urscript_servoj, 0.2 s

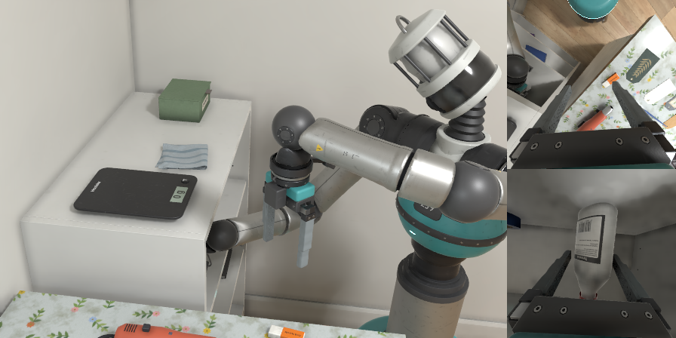R joints 17 27 -7 89 151 62 -119, 540 -445 77, 65 -68 -35, 72 69 -1, 78. L joints 111 6 -91 70 110 -98 65, 428 -49 289, 0 0 -100, 0 100 0, 80. Torso joints 23. Camera 980 537 881, -55 -68 -48, -79 61 4
servoj([0.3010, 0.4673, -0.1305, 1.5569, 2.6273, 1.0758, -2.0744]) # right
rq_move(6) # right
servoj([1.9445, 0.1012, -1.5869, 1.2168, 1.9146, -1.7177, 1.1410]) # left
rq_move(0) # left
set_torso([0.023])

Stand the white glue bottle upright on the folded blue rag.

servoj([0.3014, 0.4672, -0.1306, 1.5559, 2.6269, 1.0754, -2.0740]) # right
rq_move(13) # right
